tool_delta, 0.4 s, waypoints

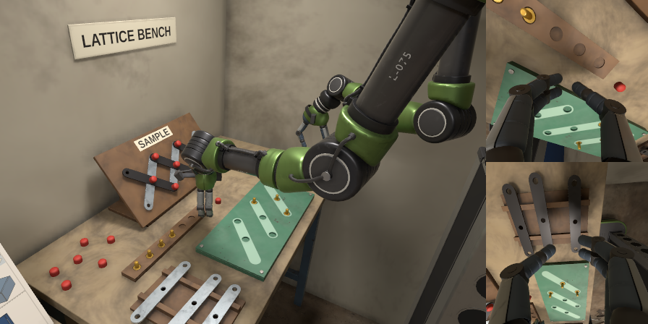R 274 494 1067, 1 100 0, 90 -1 -44, 34, tips 0 -26 145, 12 25 146, -12 25 146. L -76 563 754, 1 100 1, 4 -1 100, 14, tips 0 16 145, 12 -15 147, -12 -14 146. Base. Camera 613, 2 47 88, 100 -5 0

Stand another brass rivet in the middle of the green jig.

R500500500500500500501t500500500i500500500m500500500 L579438507501500502501t500500500i500499499m500500500 B500500500
